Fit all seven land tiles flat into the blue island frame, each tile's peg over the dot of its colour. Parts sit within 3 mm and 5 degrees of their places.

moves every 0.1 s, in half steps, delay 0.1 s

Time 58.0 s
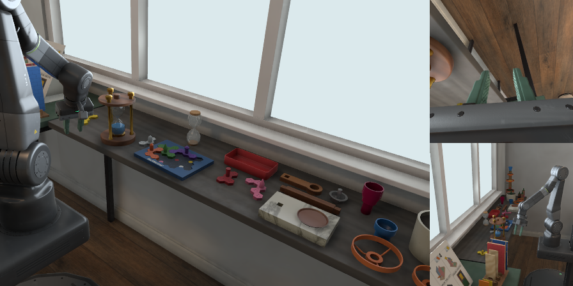C526 R383632530476592531421501438036e381512448

R454500598501524502500
R474500608501524502500
R489500610501526502500
R496498609501526502500
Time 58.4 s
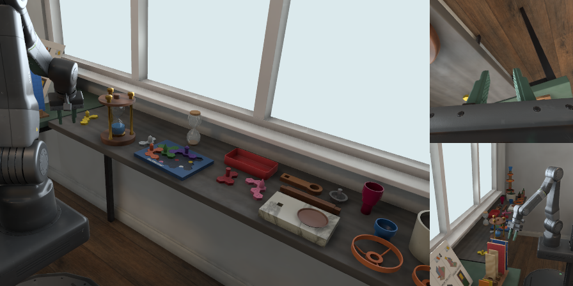C526 R372632550482592535411500455036e378513463

R500498608503524500500
R503500609503524500500
R503502609503526500500
R503508606503526500500
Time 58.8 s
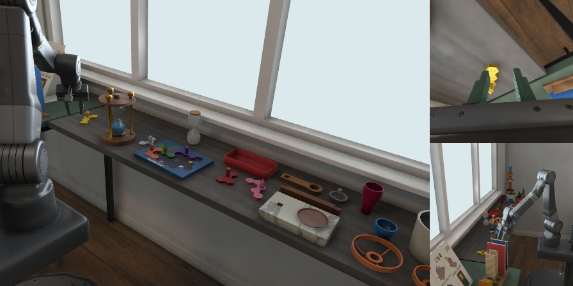C526 R371632574489592539404500473036e375518482

R501514600503524500500
R501522583502520499500
R502528562502514499500
R502518532503508500500
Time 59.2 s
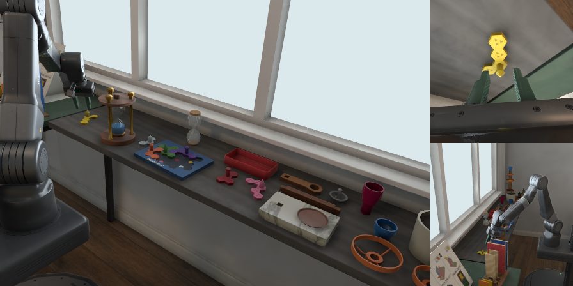C526 R371636596496591540400500491036e371526499

hold
hold
hold
R500516507
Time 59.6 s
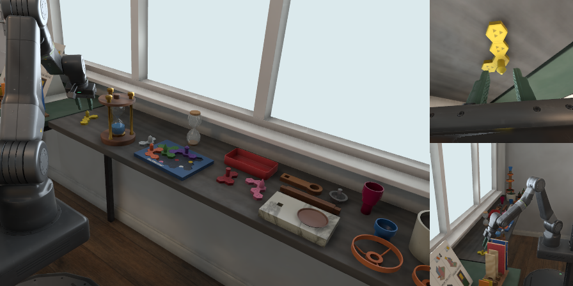C526 R372638600498591542400500494036e370528503

R499530516
R499534518
R499530516
R500522510
